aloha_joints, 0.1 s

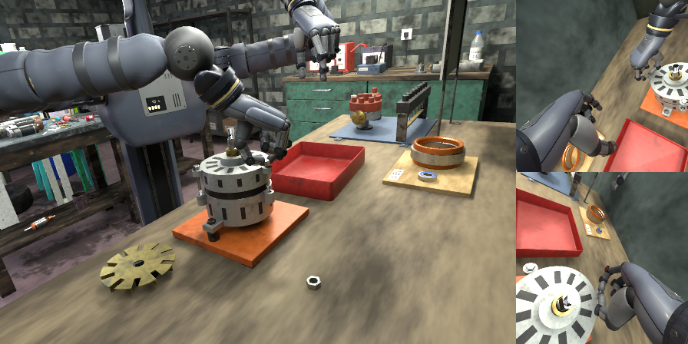R joints 96 29 -90 85 101 -57 -11, 587 -21 143, 0 0 -100, 42 91 0, 0, tips 17 36 106, 24 56 108, 7 45 63, -10 41 57, -22 40 52. L joints 98 50 -65 113 79 -91 46, 511 179 274, 0 0 -100, -97 25 0, 45, tips 15 -6 125, 15 -87 125, 6 -44 74, -10 -40 66, -21 -39 60. Torso joints 609. Camera 1002 -344 345, -75 55 -37, 62 78 -9
[1.706, 0.881, -1.138, 1.966, 1.385, -1.594, 0.801, 0.46, 0.015, -0.006, 0.125, 0.015, -0.087, 0.125, 0.006, -0.044, 0.074, -0.010, -0.040, 0.066, -0.021, -0.039, 0.060, 1.677, 0.503, -1.577, 1.479, 1.768, -0.990, -0.185, 0.00, 0.017, 0.036, 0.106, 0.024, 0.056, 0.108, 0.007, 0.045, 0.063, -0.010, 0.041, 0.057, -0.022, 0.040, 0.052, 0.609]

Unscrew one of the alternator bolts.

[1.706, 0.881, -1.137, 1.968, 1.385, -1.595, 0.802, 0.46, 0.015, -0.006, 0.125, 0.015, -0.088, 0.125, 0.006, -0.044, 0.074, -0.010, -0.041, 0.066, -0.021, -0.039, 0.060, 1.527, 0.405, -1.333, 1.258, 1.883, -1.278, -0.735, 0.00, 0.019, 0.046, 0.101, 0.021, 0.045, 0.101, 0.007, 0.045, 0.063, -0.010, 0.042, 0.056, -0.022, 0.041, 0.051, 0.609]
